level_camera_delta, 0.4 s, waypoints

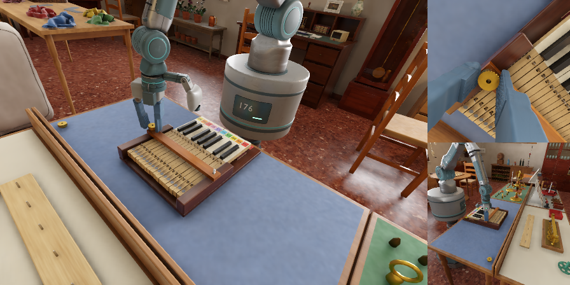R -145 394 580, 0 100 0, 99 0 -17, 27. Base. Camera 1196, 6 60 80, 100 -10 0

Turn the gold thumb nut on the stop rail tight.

R492499491499615500473 B500500500
